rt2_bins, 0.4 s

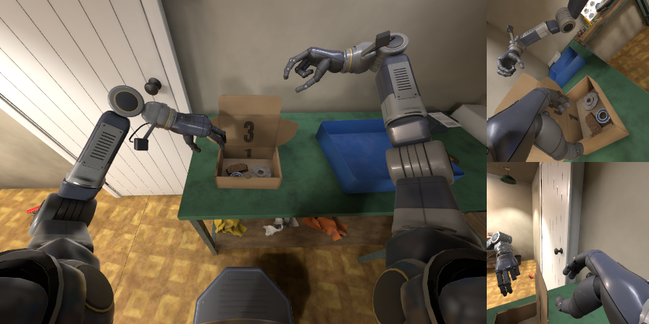R 616 -154 332, -22 71 -67, 63 63 46, 40, tips 15 19 124, 24 74 125, 6 75 125, -10 40 66, -22 39 59. L 485 109 181, 19 -22 -96, -4 97 -23, 66, tips 15 -6 124, 24 -88 125, 6 -87 125, -10 -40 66, -22 -39 59. Base. Head 0 50. Camera 111 0 553, 64 0 -77, 0 -100 0

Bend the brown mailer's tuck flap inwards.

0 128 128 128 128 128 128 148 128 128 128 128 128 128 128 128 128 128 128 128 128 128 128 162 174 163 89 71 73 77 128 128 128 128 128 128 128 128 128 128 128 128 128 128 128 128 128 128 128 128
